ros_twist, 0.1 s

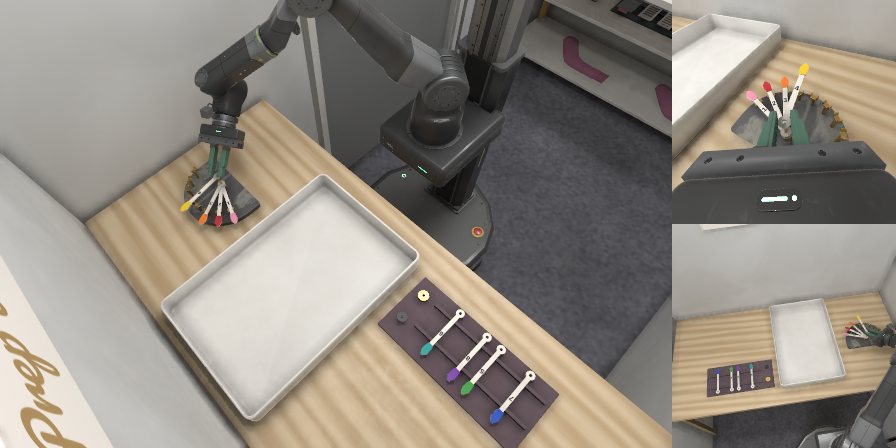R 633 -286 912, 71 44 -54, 52 -85 0, 18. Base. Camera 834 492 1864, -29 -39 -87, -73 68 -7

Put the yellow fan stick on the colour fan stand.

twist: {linear: {x: -0.001, y: -0.005, z: -0.020}, angular: {x: 0.00, y: 0.00, z: 0.00}}
gripper: {position: 0.000}
cmd_vel: {linear: {x: 0.000, y: 0.000}, angular: {z: 0.00}}
